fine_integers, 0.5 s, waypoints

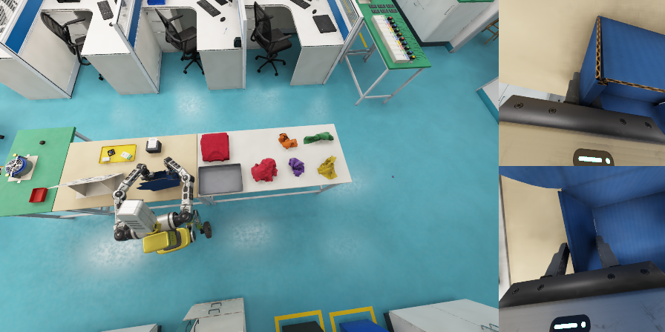R 473 -123 45, -50 2 -87, 3 100 0, 48. L 486 111 30, -48 2 -88, -4 -100 0, 9. Base. Camera -150 -611 1682, 32 -13 -94, -28 -96 4
47327,-12316,4452,-416,-26161,-162,4773,48629,11084,3021,-30369,647,7722,923,0,0,0

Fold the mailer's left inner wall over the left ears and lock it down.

47382,-12423,4340,-424,-26187,-154,775,48354,11119,2736,-30236,637,8061,706,-9,7,1
